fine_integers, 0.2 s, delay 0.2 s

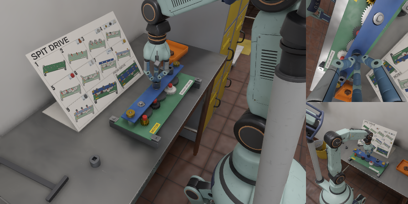R 345 -76 987, -1 0 -100, 100 -1 -1, 0, tips 0 -6 148, 6 4 147, -7 4 147. Base. Camera 9 547 1499, 36 -65 -67, -87 -50 1
34521,-7565,98664,-22290,-22123,107,0,0,-602,14751,627,412,14691,-719,429,14690,0,0,0

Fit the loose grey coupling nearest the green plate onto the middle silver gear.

34475,-7599,97126,-22276,-22112,149,4243,0,2437,12523,-2817,-1606,11356,2722,-1600,11451,-15,-4,0
